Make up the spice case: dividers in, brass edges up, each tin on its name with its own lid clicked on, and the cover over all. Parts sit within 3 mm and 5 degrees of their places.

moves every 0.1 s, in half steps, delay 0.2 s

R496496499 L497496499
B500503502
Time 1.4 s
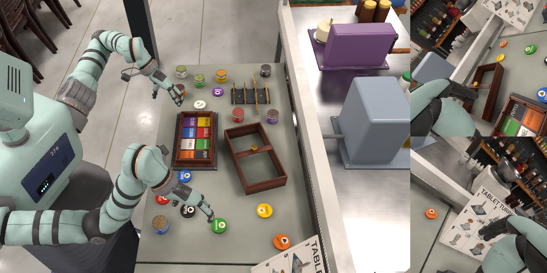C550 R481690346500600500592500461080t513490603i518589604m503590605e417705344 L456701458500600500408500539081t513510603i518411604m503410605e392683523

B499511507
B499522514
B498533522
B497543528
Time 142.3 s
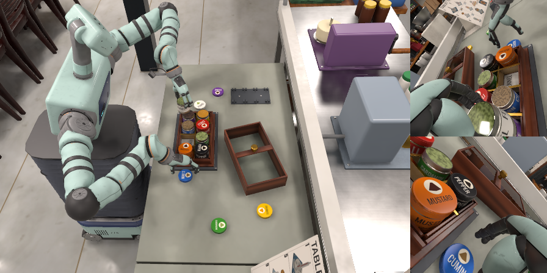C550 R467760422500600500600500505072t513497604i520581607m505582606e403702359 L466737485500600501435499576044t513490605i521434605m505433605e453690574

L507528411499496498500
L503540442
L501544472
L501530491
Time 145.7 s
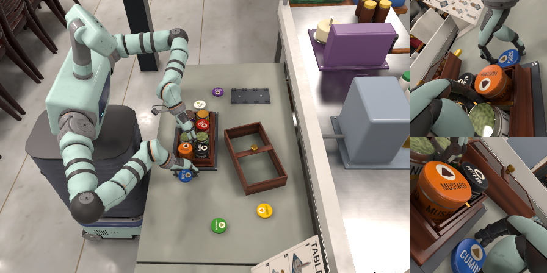C550 R467767423500600500600500505056t513507604i520580607m505572605e405706359 L468755460498600499432499573052t512494604i521430605m505429605e460701552

Rt500506500i500499500m500497500 L506460542t501507500i499492500m500492500
Rt501520497i500490502m500491498 L513468574
Rt502533492i499483503m500485496 L520476601
Rt503535490i499484502m500482495 L524484619502500499500t500499500
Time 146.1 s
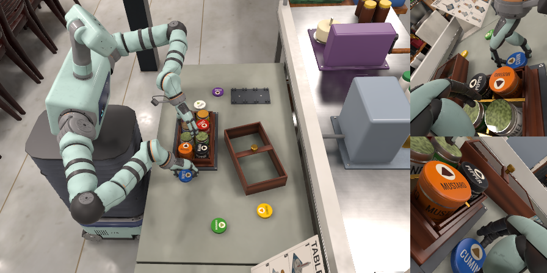C550 R467767423500600501600500505054t513510604i520583606m505571605e405706359 L470747469499600499432500574074t513504604i520418605m505418605e458696562

Rt503533490i499487501m500477494 L525492627
R499498503t503532490i499488500m500475494 L526504629502500499500
L525516627
Rt503533489 L523532615
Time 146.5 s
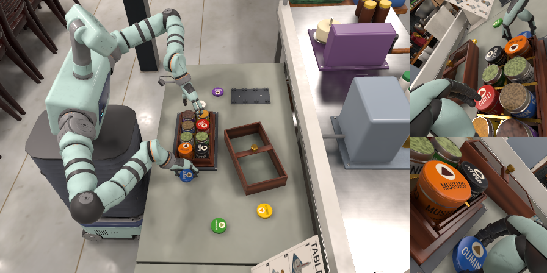C550 R467767423500600500600500505047t513514604i519574608m505573605e405706359 L475745496500600499432500574073t513503604i520418605m505418605e448696587

L520544599502500499500e446516565
L513552568
R499494503 L506552536
R499472504 L501532516
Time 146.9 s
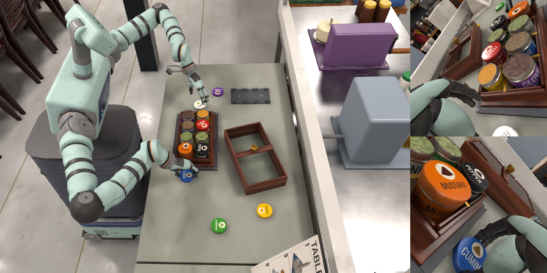C550 R467767423500600500600500505046t513514604i519573608m504572605e405706359 L480755517500600500432500574073t513503604i520418605m505418605e436700602

R499444509500498500500
R499422522500492500500 L498498501
R499414534500486500500
R501422557500480500500
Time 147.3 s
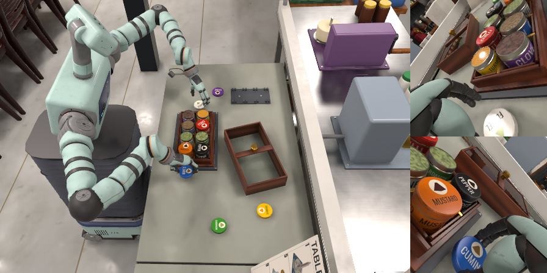C550 R467757425500600500600500507046t514514604i519574608m504572605e405702359 L480759519500600500432500574073t513503604i520418605m505418605e435702603

R502436578500472500500 L498498501
R502452597500464500500
R502466609500458500500
R502480614500456500500t500533489i500490500
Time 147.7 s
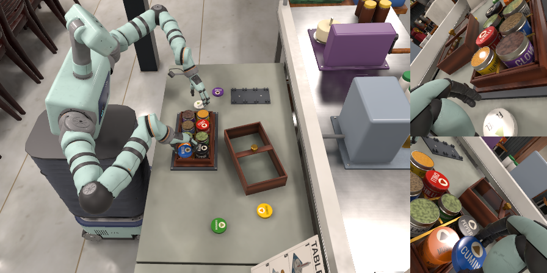C550 R467743441500600500596500528046t514514604i519574608m504572605e417701365 L480759519500600500432500574073t513503604i520418605m505418605e435702603

R502490614502458499500
R503502607502460499500
R501512595502464499500
R500522568502474499500
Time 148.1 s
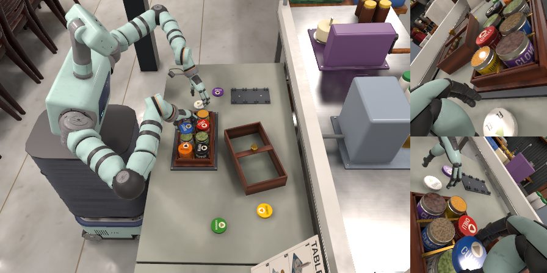C550 R468741466500600499582501557046t513514604i520574607m505572605e436706380 L480759519500600500432500574073t513503604i520418605m505418605e435702603

R499528540502484499500
R500518517
hold
hold
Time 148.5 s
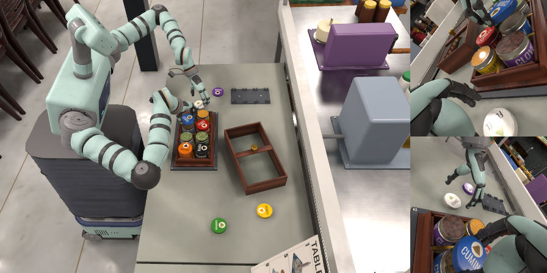C550 R469746477500600499574501568046t513514604i520574607m505572605e442712388 L480759519500600500432500574073t513503604i520418605m505418605e435702603

R497498499
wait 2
L497496497
R497498497 L499496496
hold
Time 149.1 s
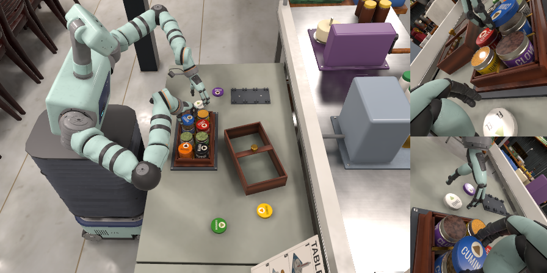C550 R469746477500600500574500568046t513514604i520574607m505572605e442712387 L480759519500600500432500574073t513503604i520418605m505418605e435702603

hold
hold
R499506496501500497500
R497516492
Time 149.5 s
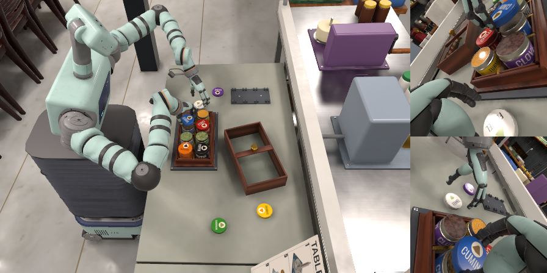C550 R468747476500600500574500568046t513514604i520574607m505572605e442712387 L480759518500600500432500574073t513503604i520418605m505418605e436702603

R495518493501498497500
R497516497
R498516501
R498514501
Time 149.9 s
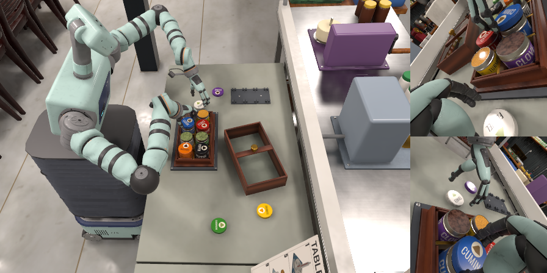C550 R468751475501600501573498568046t513514604i520574607m505572605e440716386 L480759518500600500432500574073t513503604i520418605m505418605e436702603

R497514499
R497516499
R497518499
R497522499
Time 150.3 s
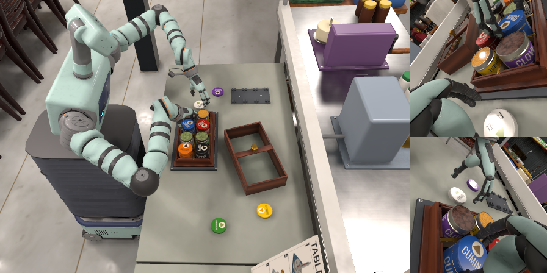C550 R468753475502600501573498568046t513514604i520574607m505572605e440718386 L480759518500600500432500574073t513503604i520418605m505418605e436702603

R500522500t504534489i499489500m500478495
R498514501
R498502501
R498492501
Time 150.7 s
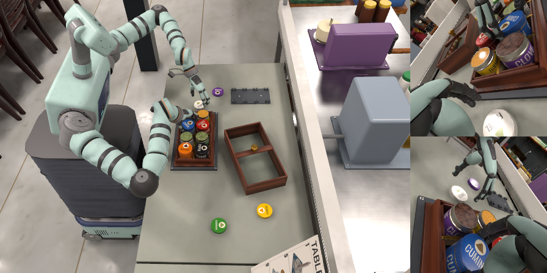C550 R468755475502600501573497568046t512514604i520574607m504572605e440719386 L480759518500600500432500574073t513503604i520418605m505418605e436703602

R498484501
R496476499
R496480499
hold
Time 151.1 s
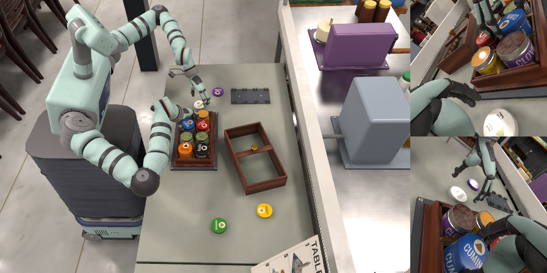C550 R468753475501600501573498568046t513514604i520574607m504572605e440717386 L480759518500600500432500574073t513503604i520418605m505418605e436702603

Rt501533489
L497498499
Rt501526493i499491500m501483497 L497500499t500496500i500504500m500503500
R497508499t500509498i500497500m500494499 L497512499t500493500i500506500m500505500
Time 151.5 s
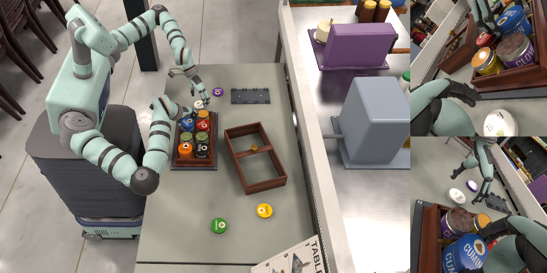C550 R468752475501600501573498568046t513514604i520574607m504572605e440717386 L480759518500600500432500574073t513503604i520418605m505418605e436702603

R499520496t501499500i500501500m500501500 L497526499i500506500
R499514496t501499500i500501500 L499532498t500494500i500506500m500505500
Rt501499500i500502500m500501500 L499530498t500494500i500506500m500505500
Rt500499500m500502500 L497516499t500494500i500506500m501505500
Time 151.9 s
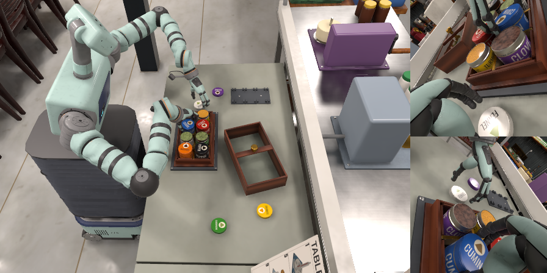C550 R468755475501600501573498568050t514512604i521576607m504574605e440719385 L480764518500600500432500574060t513496604i520425605m505423605e436706602

R498496501t500494500i500505500m500505500 Lt500494500i500506500m501505500
R498480501t499483500i500508499m500511500 L497498499t500499500i500502500m500505500
R499464496i500509498m501508500 Li500500501m500505500
R501460485t499490500i499507498m501503500 Lt500494500i500503500m500502499
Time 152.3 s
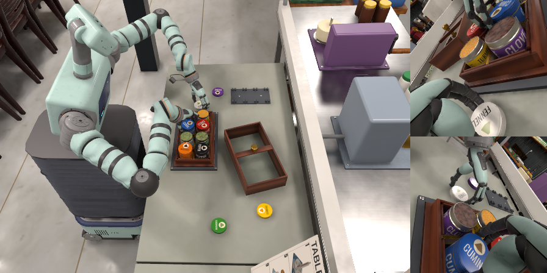C550 R468753475501600501573498568062t513506605i521581607m504579605e440718385 L480767518500600500432500574051t513492604i520430605m506428605e437707602

R505462471t500498500 Lt501478497i499511499m500508498
R514468442t500501500 Lt502465492i499517497m500514496
R522478416m500499500 Lt503462489i499519497m499517496
R526486398i500499500 Li498520497m499519496
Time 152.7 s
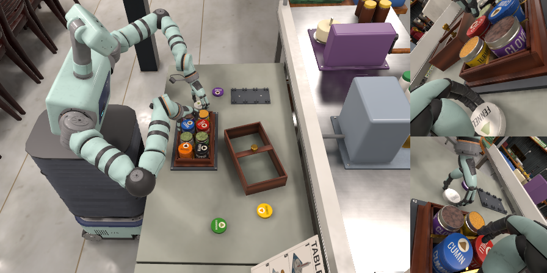C550 R470746468502600501573498568076t513496605i520588605m505583605e436712379 L480767518500600500432500574048t513490604i520431605m506430605e437707602

R527494389i500498501 Lt503463489
R528498386i500497501 Li498520496m500519495
R530502386498502501500i500496500
R528504386
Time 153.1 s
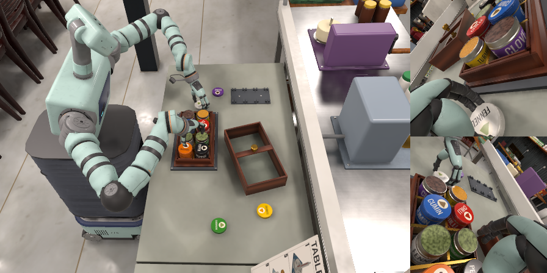C550 R477745444502600501573498568075t513497605i520587605m505582605e419708366 L480767518500600500432500574047t513490604i520431605m505430605e437707602

R528506386498500501500i500497500 L498494501
R529508388 L497470497
R529510388498500501500 L496444489
R528512386 L491428469
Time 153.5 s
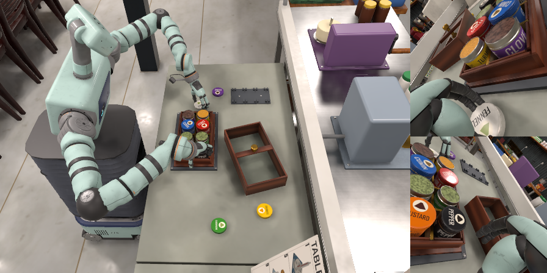C550 R484746419501600501573499568072t513497605i520582605m505582605e407705360 L480764518500600500432500574047t512490605i520432605m505430605e437706602

R528512386 L485422446
R529516388 L481428422
R529520390 L478438406t504462488
R526524398 L476448396e554468411
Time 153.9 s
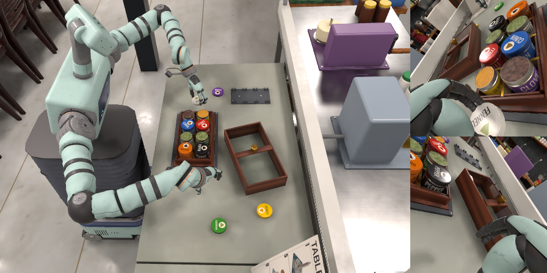C550 R491750394501600501573499568072t513497605i520582606m505582605e404707359 L478749506500600500432500574047t512490605i521432605m505430605e442698595

R523528409 L474460390e551468402
R517532433 L471470387
R509532459 L471482387
R503516484 L473498397497500499500
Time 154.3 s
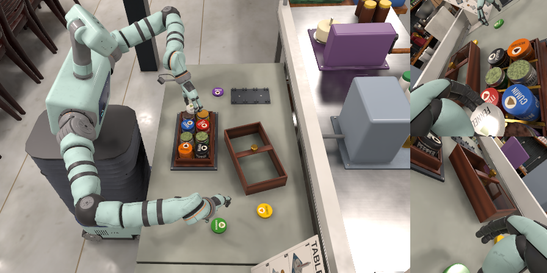C550 R496757373501600501573499568072t513497605i520582606m505582605e408713360 L473740482500600501432499574047t512490605i521432605m505430605e454691573

R499502498 L475514411
R498496505498500501500 L483526438
R498496505 L490532465
L495522487
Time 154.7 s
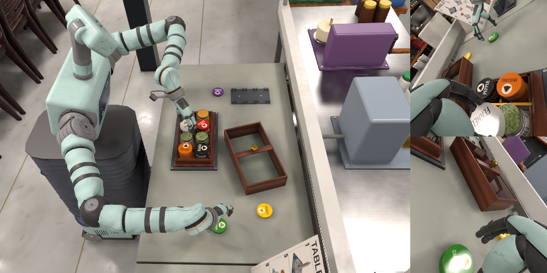C550 R497759371500600501573499568072t513497605i520582606m505582605e409714360 L468743462500600501432499573047t512490605i521432605m505430605e458692553

hold
L499498503
hold
hold
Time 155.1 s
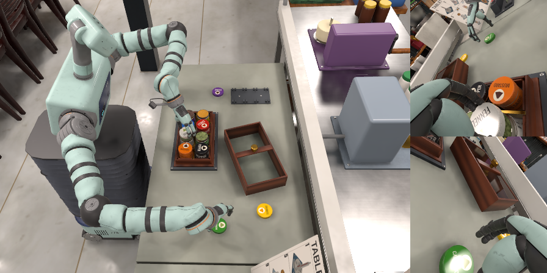C550 R497759371500600500573500568072t513497605i520582606m505582605e409714361 L468746460500600500432500574047t512490605i521432605m505430605e459694551

Lt505462488m500518496
R499496503
R499494504 L498496505
hold
hold
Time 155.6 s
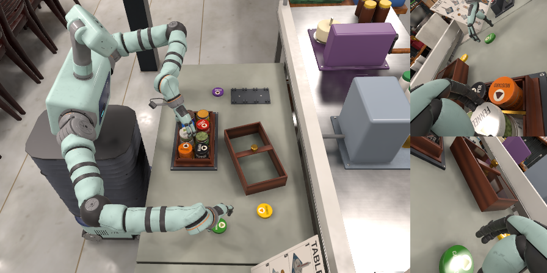C550 R497759371500600500573500568072t513497605i520582606m505582605e409714361 L468746460500600500432500574047t513490605i521432605m506430605e459694552

L499498503
hold
L499502503
L496510501503500497500
L494516500
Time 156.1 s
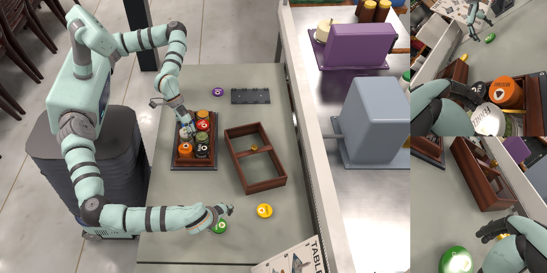C550 R497759371500600500573500568072t513497605i520582606m505582605e409714361 L468747460500600500432500574047t513490605i521432605m506430605e459694552

L496518501
L497516503502500499500
L497514503
L498514501
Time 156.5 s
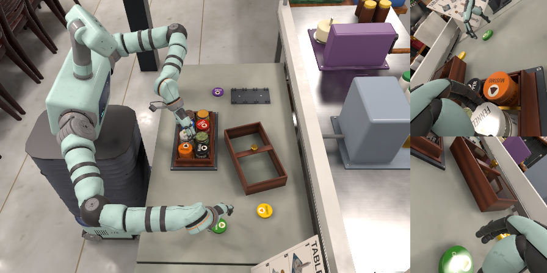C550 R497759371500600500573500568072t513497605i520582606m505582605e409714361 L468751460501600502432499573047t513490605i521432605m506430605e459696551

L498514501
L499514503
L499520503
L499522503
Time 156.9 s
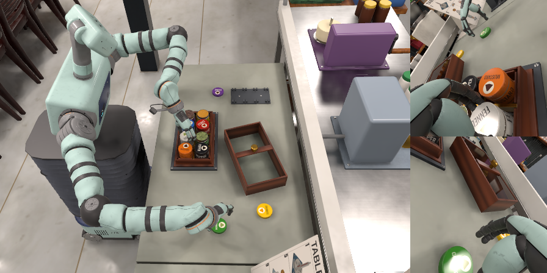C550 R497759371500600500573500568072t513497605i520582606m505582605e409714361 L468753460502600502432500573046t513490605i521432605m506430605e459698550

hold
L499510503
L499500503
L499492503
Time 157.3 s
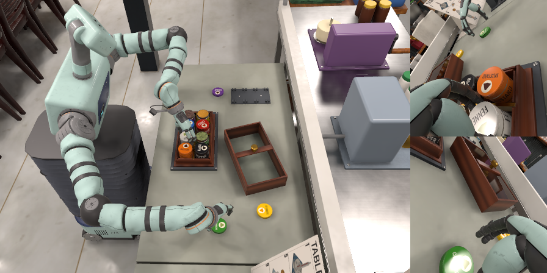C550 R497759371500600500573500568072t513497605i520582606m505582605e409715361 L467754460502600502432500573046t514490605i521432605m506431605e460699550

L499482503500500500500
L497480503
L495486504
hold
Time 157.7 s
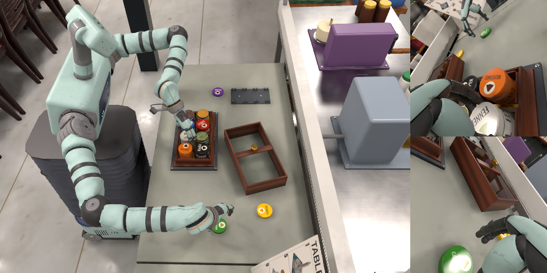C550 R497759371500600500573500568072t513497605i520582606m505582605e409714361 L468752460502600502432500573046t514490605i521432605m506431605e459697550

hold
hold
R496514501t500505500i500496500m500495500 L500506500t500480497i499510499m500510498
R496528501 L500512500t500501500i500501500m500501500
R498532501m500495500 L498508501i500499500m500499500
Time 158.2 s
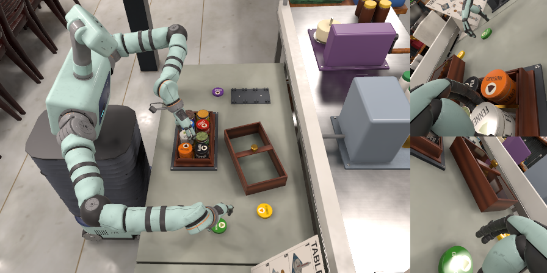C550 R497759371500600500573500568072t513497605i520582606m505582605e409715361 L468752460502600502432500573046t514490605i521432605m506431605e459697550

R498526501t500504500i500497500m500495500 Lt500501500i500498500m500498500
R497514503t500504500i501497500m500495500 Lt500500499i500497500m500497500
Rt500504500i501496500m500495500 L499494503t500501500i500497500m500497500
Rt500504500i500497500m500495500 L499480503t500508499i500492500m500492500
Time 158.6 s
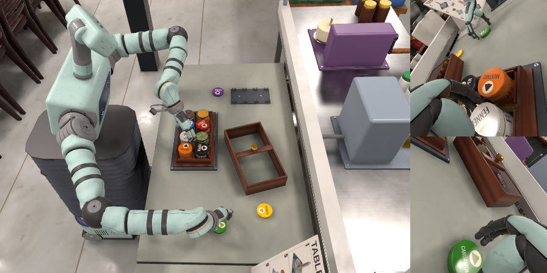C550 R497766371500600500573500568060t513503605i520577606m505575605e409718361 L468754460502600502432500573052t514493605i521430605m506429605e459698550

Rt500504500i500496500m500495500 L499466503t499512500i499489500m500488500
Rt500504500i500496500m500495500 L503460514t499509500i499490500
Rt500499500i500496500m501500500 L509460531i499495500m500496500
Ri500496500m500501500 L523468560i500499500m500501500
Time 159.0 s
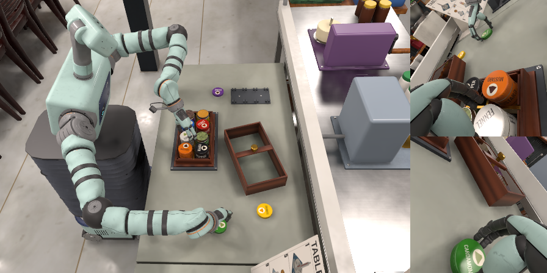C550 R497767371500600500573500568052t513507605i520573606m505570605e409718361 L468749460502600502432500573070t513502604i521421605m506419605e459695552

Ri500496500 L535478587t500499500
Ri500496500 L543490606499500503500
Rt501514499i499495499m500493498 L548500613
Rt502529496i499489499m500486497 L547506617
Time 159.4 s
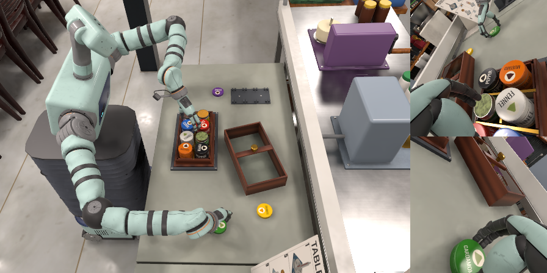C550 R497767371500600500573500568052t513505605i520569606m505571606e409718361 L474743475502600502432500574073t513503604i520418605m506418605e455694570

R498498501t503539490i498484497m500482495 L546508615
Rt502536491i498483497 L546514615
Rt502537489i498480496m499480495 L548518614500498500500
L548518614
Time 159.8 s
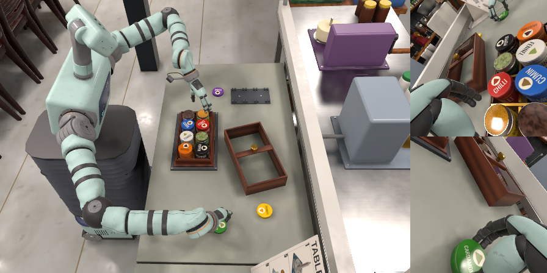C550 R497767371500600500573500568046t513509605i520568605m505569605e409718361 L485746500501600501432500574072t513503604i520418605m506418605e445698591

R497494503 L546522613500500500500
R495476517 L544528608
R492456537 L541532598501500502500
R488446570 L529536572
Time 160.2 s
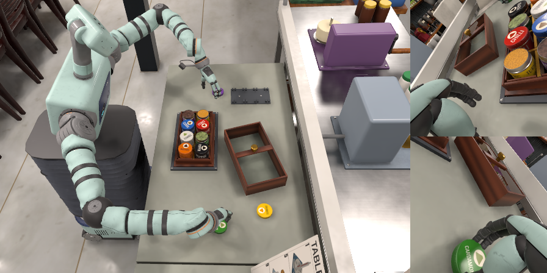C550 R497766372500600500573500568046t513510605i520568605m504569605e409717361 L495751525501600500432500573072t513503604i520418605m506418605e435701603

R484446599 L516536545500500500500
R481452615 L507522521
R479458622e515478505 L500506506
R480462624e525484510
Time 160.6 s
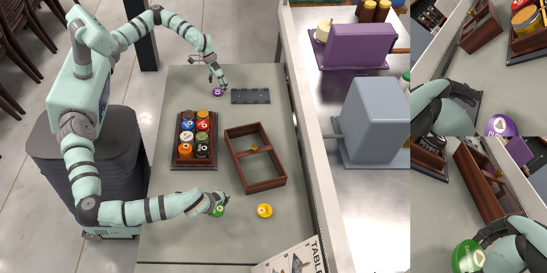C550 R494756389500600499573500568046t513510605i520568605m504569605e407711359 L501759539500600500432500573072t513503604i520418605m506418605e432705606

R480466626
R479468628
R479470628
R479474628
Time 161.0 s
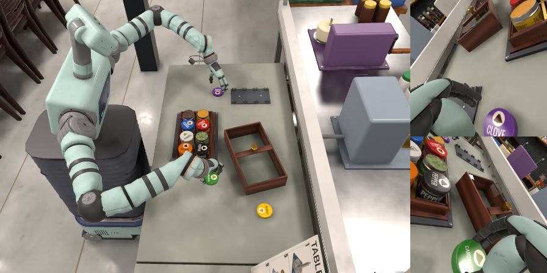C550 R490748416500600499574500568046t513510605i520568605m504569605e413708362 L501759539500600500432500573072t513503604i520418605m506418605e432705606

R478478626
R481484621
R481492610
R485506584
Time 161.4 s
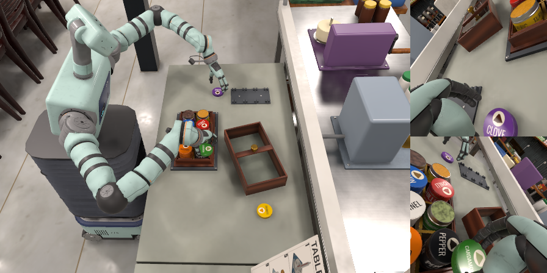C550 R486744444500600500573500568046t513510605i520568605m504569605e427709371 L501759539500600500432500573072t513503604i520418605m506418605e432705606

R489516555
R494512525
hold
hold
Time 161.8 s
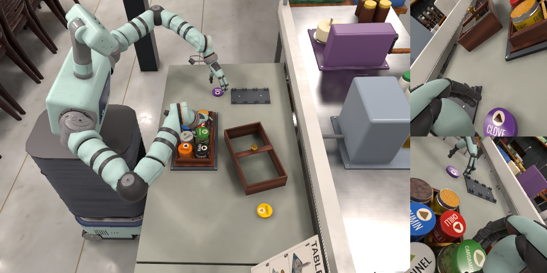C550 R483746460500600500573500568046t513510605i520568605m504569605e434712378 L501759540500600500432500573072t513503604i520418605m506418605e432705606

R497498499
hold
hold
R497498499
R499498496 L499496496
